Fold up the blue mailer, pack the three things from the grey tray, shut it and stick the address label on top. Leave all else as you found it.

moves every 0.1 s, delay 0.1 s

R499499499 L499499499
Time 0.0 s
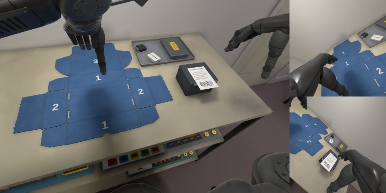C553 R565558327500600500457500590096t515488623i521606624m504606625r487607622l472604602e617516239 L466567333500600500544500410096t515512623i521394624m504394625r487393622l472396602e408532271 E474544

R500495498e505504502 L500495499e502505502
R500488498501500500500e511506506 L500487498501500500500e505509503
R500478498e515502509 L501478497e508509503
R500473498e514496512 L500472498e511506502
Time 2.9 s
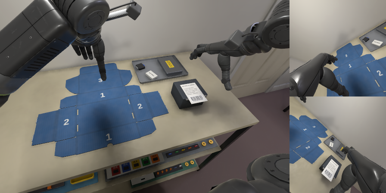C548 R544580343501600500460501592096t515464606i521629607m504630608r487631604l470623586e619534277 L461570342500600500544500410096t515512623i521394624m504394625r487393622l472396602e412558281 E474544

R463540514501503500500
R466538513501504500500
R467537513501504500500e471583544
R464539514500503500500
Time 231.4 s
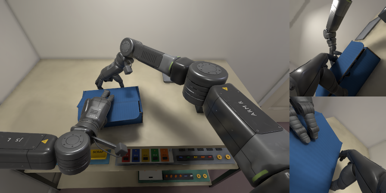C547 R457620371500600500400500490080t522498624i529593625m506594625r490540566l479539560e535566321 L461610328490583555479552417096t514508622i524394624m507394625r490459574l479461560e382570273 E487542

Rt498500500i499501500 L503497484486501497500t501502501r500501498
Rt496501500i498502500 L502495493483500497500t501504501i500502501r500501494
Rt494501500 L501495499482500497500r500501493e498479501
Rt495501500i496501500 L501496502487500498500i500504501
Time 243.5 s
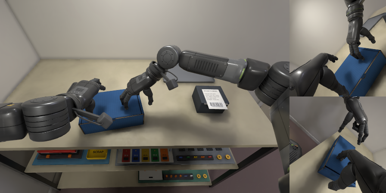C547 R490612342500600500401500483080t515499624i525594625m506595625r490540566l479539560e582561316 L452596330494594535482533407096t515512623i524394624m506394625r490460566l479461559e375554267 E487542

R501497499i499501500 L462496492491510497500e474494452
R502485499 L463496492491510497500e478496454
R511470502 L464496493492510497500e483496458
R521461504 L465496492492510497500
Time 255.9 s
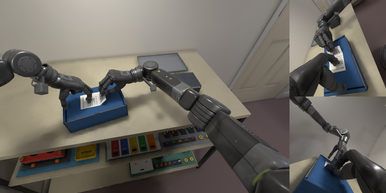C547 R454609355429565472440424475001t514538625i523555625m506554626r490543556l478542551e545591317 L430611343490599493420488441069t515496625i524413626m506412625r490460566l479461560e375554268 E487542

R520497510t501493499i500509500m500509499r500499504l500499503 Li499490499
R528495513t502490498i500510500m500510499 Li499492499
R537488516500501499500t503490498i501507500r500498507l501498506 Li498497499
R547478518501503497500l500499504 Li499502500m499504504
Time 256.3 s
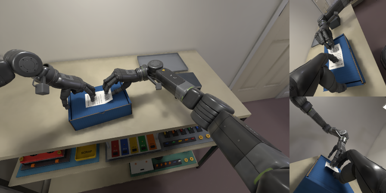C547 R463609358429565471440424476022t514527624i523565625m506564625r490541560l478540554e549590316 L431611343491599494419489442086t515496624i523401625m510389622r490460566l479461560e375554268 E487542

R549474515501507495500r500501503l500500503 Li500504500m496518505
R546476508501514494500t502500499r500500502l500500502 Li500507501m495528506
R541479500501520493500t502505498r500500502 Li500509501m495535505
R537485493500524492500t501503499r500499502 Li500508501m495539504
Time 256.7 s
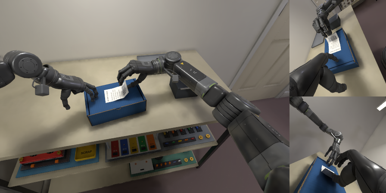C547 R477601362431569481433428483027t516524623i524566625m506565625r490541564l478540558e564588315 L431612343491599495419490442087t515496625i523405625m509384622r490460566l479461560e375555267 E487542

R530488490500525492500t500503500l501500501 Li501506500m496543502
R528489490500527492500t500503501i500500501 Li501501500m498542500
R527488489500527492500 Lm499536498
R526488490500526492500t499502501 Lm500517499
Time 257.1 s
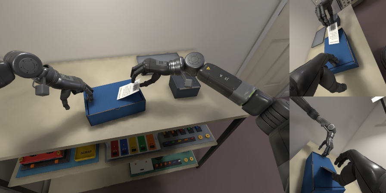C547 R492597359438578509423438514023t516528623i524566626m506565625r490541566l479540559e597581303 L430612343491599494420489442067t515497624i524410625m505420625r490460566l479461560e374554268 E487542

R525489491500524493500 Lm500508499
R516491494500517496500t499501501 Li499500501m501505499
R506495496 Li499499501m501503499
Lm501502500
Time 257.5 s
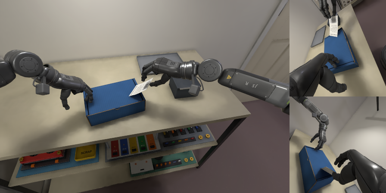C547 R500593357447582523425442532022t515529625i524566626m506565625r490541566l479540559e607568297 L430612343490599493420488442067t515496624i524410625m505420625r490460566l479461560e374554269 E487542

R498500501 Lm501500500
Rt499500500 Li499501501m501499500
Lm501498500
Li499502501m501496500
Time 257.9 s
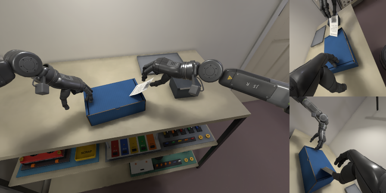C547 R500594357447582523425443532021t515529625i524566626m506565625r490541566l479540559e608568297 L430611343490599493420488442068t515496624i524408625m506418625r490460566l479461560e374554268 E487542

R498500502 Li499503501m501495500
Rt500499500 Lm500494500
R498501502 Li499504501
Lm499496501
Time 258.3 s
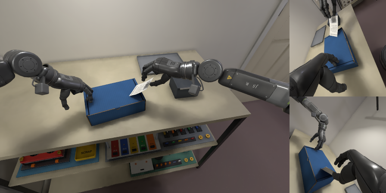C547 R500594358447582522425443532022t515528625i524566626m506565625r490541566l479540559e607568297 L430611343490599493420488441071t515496624i524408625m507414625r490460566l479461560e374554268 E487542

Li499505501m499495501
hold
R498497501501500501500 L495512497m500494501
R496492502502500505500t501500499 L495504497i500506500
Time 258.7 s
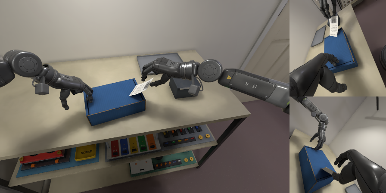C547 R499593358447582523425442532022t515528625i524566626m506565625r490541566l479540559e607569297 L430611343490599493420488441071t515497624i523408626m506413625r490460566l479461560e374554268 E487542

R492485504503498508500 L496494498m500493501
R487480505503493510500 L497485498i500506500
R480478505503486510500 L499478499500500501500i500499500
R472484504503477510500 L500480500503501496500i500497500m500502500
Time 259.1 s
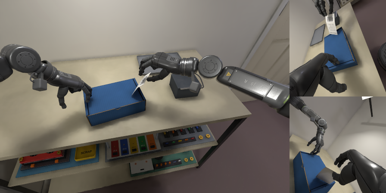C547 R496587359437575522430433525022t515528624i524566626m506565625r490541566l479540559e606572297 L429608341487599490420484442071t515497624i523414626m506406626r490460566l479461560e375552268 E487542

R465492504502471509500 L501485501506501493500i500496500m500504500
R459497505501469508500t500500501 L501489503507501491500
R457499505500470507500 L500491503506501491500
R459501504500473505500 L500495501m500501499
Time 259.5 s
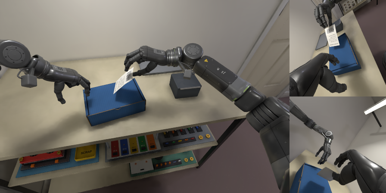C547 R481584360425566495434425497022t515528624i524566626m506565625r490541566l479540559e586585308 L430602343497600498418496442072t515497624i523410626m506410626r490460566l479461560e373553265 E487542

R461504503500475504500 L500497499
R472504501500482502500
R487502499500491501500
Rt499500500
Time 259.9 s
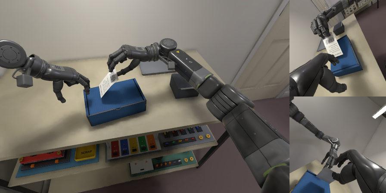C547 R467585360426562472443421477022t515528625i524566626m506565625r490541566l479540559e557582318 L431601343500600500418500443071t515497624i523410626m506411625r490460566l479461560e373554263 E487542

L502499498501500500500
hold
hold
hold
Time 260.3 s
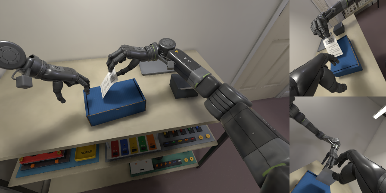C547 R468585360426562472443421477022t514528625i524566626m506565625r490541566l479540559e557582318 L430601343500600501418500442071t515497624i523410626m506411625r490460566l479461560e372554263 E487542

hold
R502499498t500500499
hold
R502499498
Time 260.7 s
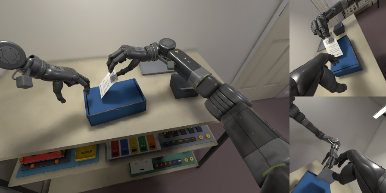C547 R468585360426562472442421478022t515528624i524566626m506565625r490541566l479540559e557582318 L430601343500600500418500442071t515497624i523410626m506411625r490460566l479461560e372554263 E487542

Rt501500500
hold
hold
hold
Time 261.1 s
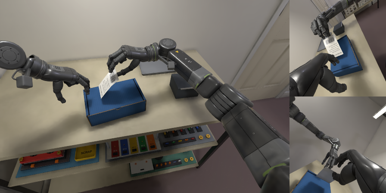C547 R468585360426562472442421478022t515528624i524566626m506565625r490541566l479540559e557582318 L430601343500600500418500443071t515497624i523410626m506411625r490460566l479461560e372554263 E487542

Rt500500501
hold
hold
hold
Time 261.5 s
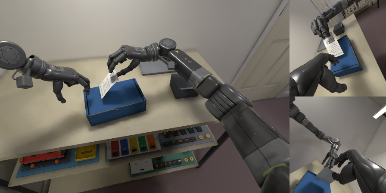C547 R468585360426562472442421478022t515528625i524566626m506565625r490541566l479540559e557582318 L431601343500600500418500443071t515497624i523410626m506411625r490460566l479461560e372554263 E487542

hold
R502510498
R504520497
R508525499
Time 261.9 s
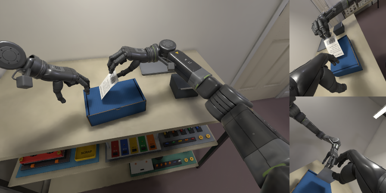C547 R468589360426562472442421478022t515528625i524566626m506565625r490541566l479540559e558584317 L431601343500600500418500443071t515497624i523410626m506411625r490460566l479461560e372554263 E487542

R512523503t500500499 L503499500
R515523504 L514500505e508496511
R514523504 L527501509
R513521503500500499500t499500500 L534503512
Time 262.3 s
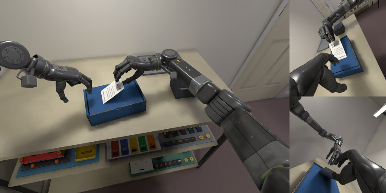C547 R473599361426562472443421478022t515528624i524566626m506565625r490541566l479540559e558587316 L436602345500600500418500443071t515497624i523410626m506411625r490460566l479461560e375553267 E487542

R510519503500500498500 L534507512
R506516501501500497500 L530514510
R503512500 L525520508500500500500
R501506499 L515521505e511507511
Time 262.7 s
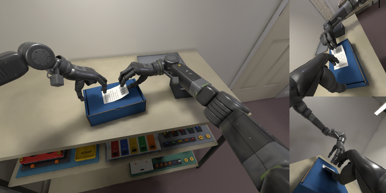C547 R476606362428564473441423477022t514528624i524566626m506565625r490541566l479540559e557588316 L446606349500600500418500443071t515497624i523410626m506411625r490460566l479461560e380554273 E487542

L506518501
L500519499
L500520499
Rt501500500 L499518498m500498501
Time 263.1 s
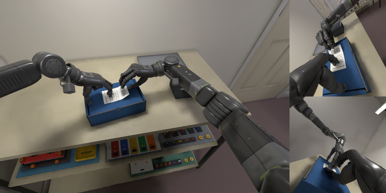C547 R476607363428564473440423477022t513528624i524566626m506565625r490541566l479540559e556588317 L449613351501600502418502443071t515497624i523411626m506412624r490460566l479461560e383558276 E487542

hold
hold
Rt502500501 Lm500497502
Lt500498500m500496502
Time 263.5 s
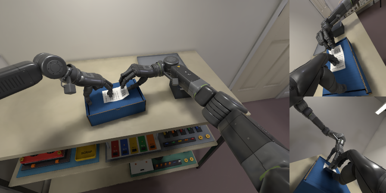C547 R476607363428564473440423477022t514528624i524566626m506565625r490541566l479540559e555588317 L450613352501600502418502442071t515498624i523411626m506412624r490460566l479461560e383558277 E487542

Lt500497500m500495502
Rt502500500 Li501498499
R500499501 Lm500494502
R500499502 Lt499496501
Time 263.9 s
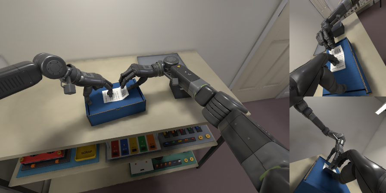C547 R476607363428564473440423477023t515528625i524566626m506565625r490541566l479540559e555588317 L449613352501600502418502442072t515498624i524410625m506412624r490460566l479461560e383558277 E487542

Rt502501499 Li499500500
Rt501501499 Li499501501m500493503
Rt499500500 Lt499496501
Lt499495501m500492503
L497519498
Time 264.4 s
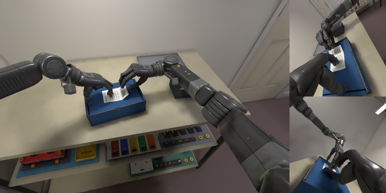C547 R476607364428564473440423477022t516528625i524566626m506565625r490541566l479540559e555588317 L449613352501600502418502442071t515497625i523410626m506412625r490460566l479461560e382558277 E487542

R501500501 L497524498m500491502
R503500502500500499500 L498526498t499495500
R505501503500500498500 Lm500490503
R507501505501500497500 Lt499494500m500489503
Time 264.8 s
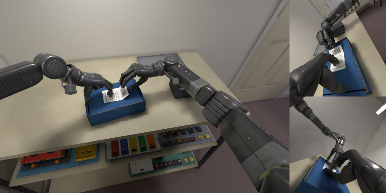C547 R477607364429565473439424477022t515528625i524566626m506565625r490541566l479540559e556588318 L449613353500600503418502442071t515498624i523410626m506413625r490460566l479461560e383558278 E487542

R510501506501500496500
R512500507502500496500 Lt500493500m500488502
R513500508502500495500
R510500507501500496500 Lt500492500m500487502
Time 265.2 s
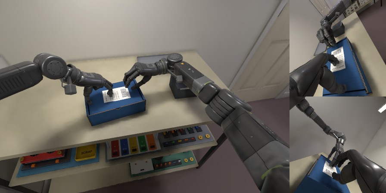C547 R481607365432569475436427475022t515528625i524566626m506565625r490541566l479540559e558586318 L449613353501600503418502442072t515498624i523410626m506412625r490460566l479461560e383558278 E487542

R505500505
Lm500487503
Lt500492501m500487503
Li501501499m500486502
hold
Lt500492501
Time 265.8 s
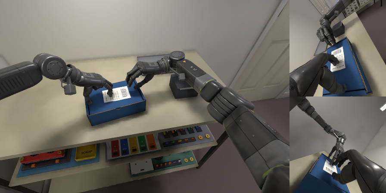C547 R483607366434571475434429475022t515528625i524566626m506565625r490541566l479540559e559585319 L449613353501600503418502442071t515497624i524411625m506411625r490460566l479461560e382558278 E487542

R500502503 Li500499500m501485502
R499503504 Lt500492501
hold
hold
R500501503 Lm500485502
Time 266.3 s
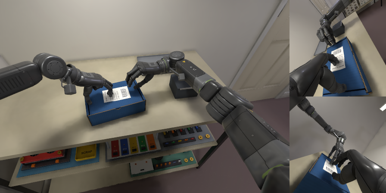C547 R483607367434571475434429475022t515528625i524566626m506565625r490541566l479540559e558585319 L449613353500600503419502442071t515497624i524410625m507411625r490460566l479461560e383558278 E487542

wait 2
R513493507500501500500 L499516498t500492501
R530483512500503499500 L499502498m500484502
R540479512500508498500 L506494503497506501500
R538482503500515497500 L517491510498513501500t499500500
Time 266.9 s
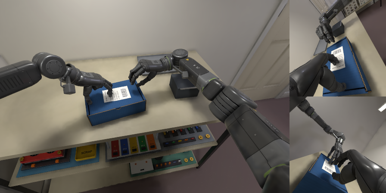C547 R491603369434571477432430476022t515528625i524566626m506565625r490541566l479540559e567582317 L449612351500600502418501443069t515490625i524410625m506402627r490460566l479461560e384558277 E487542

R536485495500520496500 L522493511499517500500t500505499m500501500e525502521
R534485490500524495500 L515505505500511500500t500506499m500511499
R531486488500526494500 L505512500t500505499m500513498
R528487488500527494500 L500502499m500510499
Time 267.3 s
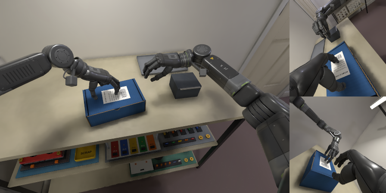C547 R505597368435576496424435498022t515528625i524566626m506565625r490541566l479540559e593582304 L455612354500600500409500458073t515494624i524410625m506403626r490460566l479461560e389559282 E487542

R527488489500526494500 L504491498m500508500
R528489490500527494500 L525488497
R526489491500524495500 L540496495m500501499
R515493494500514498500 L530510496m500499500e515501511
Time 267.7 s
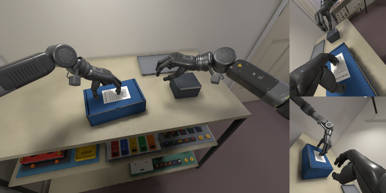C547 R517593365445581519423442527022t515528625i524566626m506565625r490541566l479540559e612573290 L462610354500600500409500458071t515496624i524410625m506411625r490460566l479461560e394558285 E487542

L511516498
R498500500 L498503500
L495490504
R499499499 L489488522
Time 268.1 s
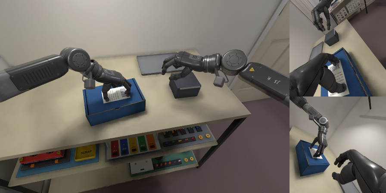C547 R520591365448582523425443534022t515528625i524566626m506565625r490541566l479540559e613571289 L467612353500600500409500458071t515496624i524410625m506410625r490460566l479461560e395558286 E487542

L487495532
L490511523
L496515508
L499498500e502497501
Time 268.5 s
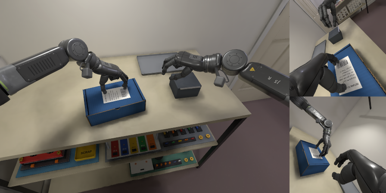C547 R520592364447582523425443533022t515528625i524566626m506565625r490541566l479540559e613571288 L463612363500600500409500458071t515496624i524410625m507411625r490460566l479461560e400561289 E487542

L494482495500498501500e494487497
L486469485501494500500e477479487
L475466473502488499500e460477474
L464472465503480497500e448478460
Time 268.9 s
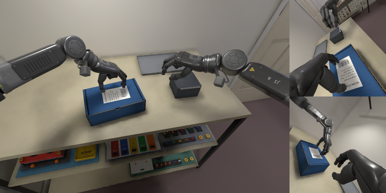C547 R519592364447582523425443533022t515528625i524566626m506565625r490541566l479540559e613571288 L460605360500600501412501453071t515496624i524410625m506410625r490460566l479461560e391554283 E487542

L458481461504475496500e447480451
L456487460504472496500e452485448
L458486460504472496500e459487446
L460488461503472496500e466492447
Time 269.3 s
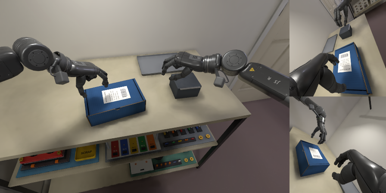C547 R520591364448582523425443533022t515528625i524566626m506565625r490541566l479540559e614571289 L444597345503600508434508426071t515496624i524410625m506410625r490460566l479461560e372547263 E487542

L459486462504472496500e471496446
L458487461504471496500e475503445
L463488466504475496500e482504452
L477492479502484497500
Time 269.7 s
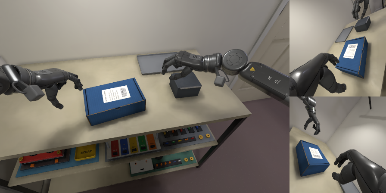C547 R520591364448582523425443533022t515528625i524566626m506565625r490541566l479540559e614571288 L429592332504599515463515408071t515496624i524410625m506410625r490460566l479461560e363546246 E487542

hold
hold
hold
hold
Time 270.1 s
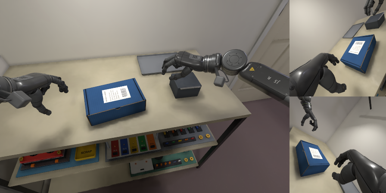C547 R520591365448582523425443533022t515528625i524566626m506565625r490541566l479540559e614571289 L423591327505598517477518404071t515496624i524410625m506410625r490460566l479461560e361547238 E487542

hold
R500498498
R500498497
R500497496 L499499499
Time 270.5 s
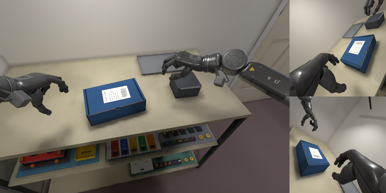C547 R520591365448582523425443533022t515528625i524566626m506565625r490541566l479540559e614571289 L424591327505598517476518404071t515496624i524410625m506410625r490460566l479461560e361547238 E487542

R500497496
hold
hold
hold
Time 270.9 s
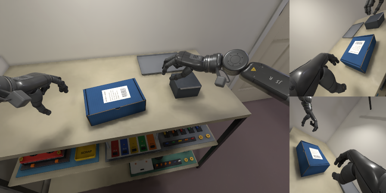C547 R520591364448582523425443533022t515528625i524566626m506565625r490541566l479540559e614571288 L423591327505598517476518404071t515496624i524410625m506410625r490460566l479461560e361547238 E487542

hold
hold
hold
hold
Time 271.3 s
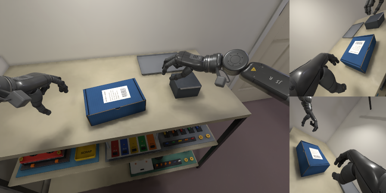C547 R520591364448582523425443533022t515528625i524566626m506565625r490541566l479540559e614571288 L423591327505598517476518404071t515496624i524410625m506410625r490460566l479461560e361547238 E487542

hold
hold
hold
hold
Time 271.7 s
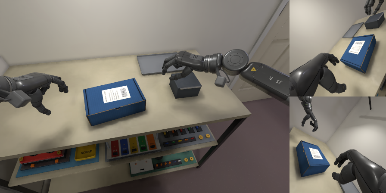C547 R520591364448582523425443533022t515528625i524566626m506565625r490541566l479540559e614571288 L423591327505598517476518404071t515496624i524410625m506410625r490460566l479461560e361547238 E487542

done
